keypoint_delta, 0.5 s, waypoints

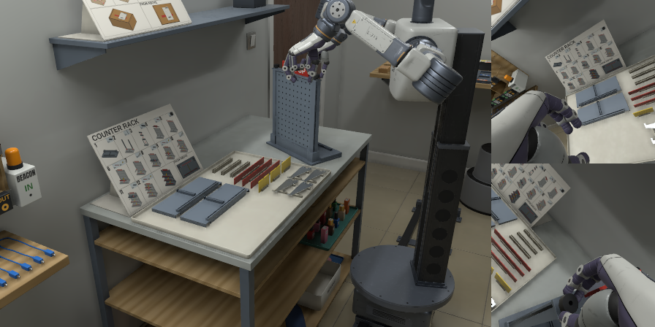R 268 420 1812, -1 100 0, -97 -1 24, 18, tips 14 30 125, 24 63 125, 5 62 124, -10 43 56, -22 42 51. L 163 334 1397, 0 100 0, 97 0 -25, 33, tips 15 -23 125, 24 -70 125, 6 -71 125, -10 -40 66, -21 -39 59. Base. Camera 791, -1 40 92, 100 2 0

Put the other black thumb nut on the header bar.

R500501499516499521489500481t500493500i500507500m500507500r500498503l501498502 L500500500504500499496500501t500500500i500500501m500500500r499500500l501500500
